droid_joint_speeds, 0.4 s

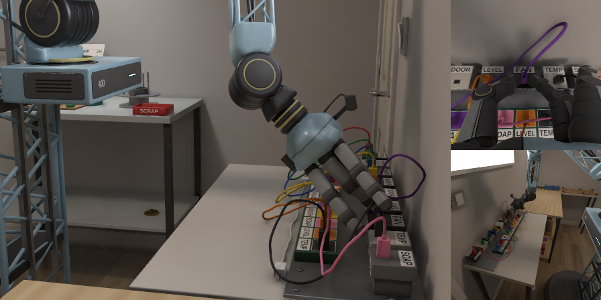R joints 9 49 -25 118 137 44 -56, 748 -299 98, 73 -6 -68, -8 -100 0, 9, tips 0 -21 176, 30 108 170, 0 11 179, -30 95 177. Torso joints 597. Base. Camera 673 -1274 394, -17 96 -22, 98 18 0

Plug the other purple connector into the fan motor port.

[0.00, 0.00, 0.00, 0.00, 0.00, 0.00, 0.00, 1.00, 0.000, 0.018, -0.008, 0.000, 0.000, 0.000, 0.000, -0.027, -0.017, 0.000, 0.000, 0.000, 0.000, 0.000, 0.000, 0.000]
